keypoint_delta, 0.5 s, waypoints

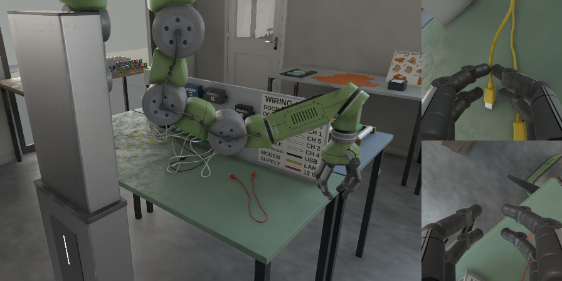R 339 479 821, 0 100 0, -100 0 -9, 24, tips 19 -20 147, 18 20 147, -18 20 147, -18 -20 147. L -495 626 1551, 55 59 60, 37 47 -80, 0, tips 18 6 145, 18 -10 146, -18 -19 147, -18 18 146. Base. Camera 665, 0 37 93, 100 0 0

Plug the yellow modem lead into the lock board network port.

R500500500504500501495499500t500501500i500501500m500500500r500499500 L499501500499498504502502496t500495497i500513494m500523490r500477491 B500500500
